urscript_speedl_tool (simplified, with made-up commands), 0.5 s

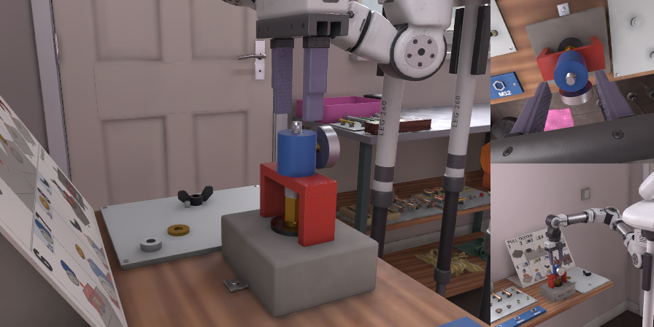R 57 60 481, 1 100 0, -42 0 91, 52. Camera 256, 0 25 97, 100 0 0

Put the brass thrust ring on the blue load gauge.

speedl(in_tool([0.077, 0.124, 0.039, 0.00, 0.00, 0.00]), a=5)
rq_move(134)
